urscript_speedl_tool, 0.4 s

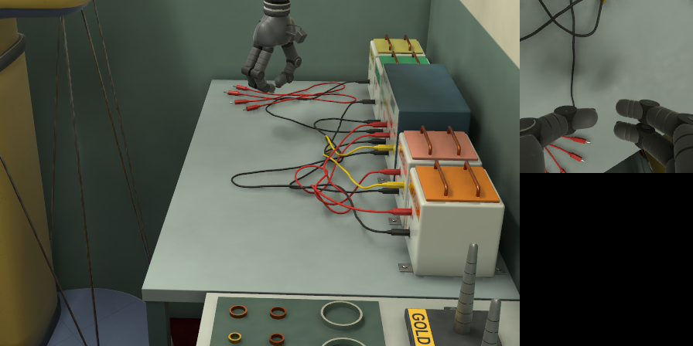R 30 575 1685, -4 100 3, -72 -1 -69, 20, tips 0 -22 159, 15 20 160, -15 20 160. Base. Camera 682, 0 43 90, 100 0 0

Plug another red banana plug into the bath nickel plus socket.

speedl(in_tool([-0.123, -0.012, 0.021, -0.09, 0.00, -1.59]), a=5)
rq_move(222)
set_thumb([0.000, 0.000, 0.000])
set_index([0.000, 0.000, 0.000])
set_middle([0.000, 0.000, 0.000])
set_base([0.000, 0.000, 0.000])
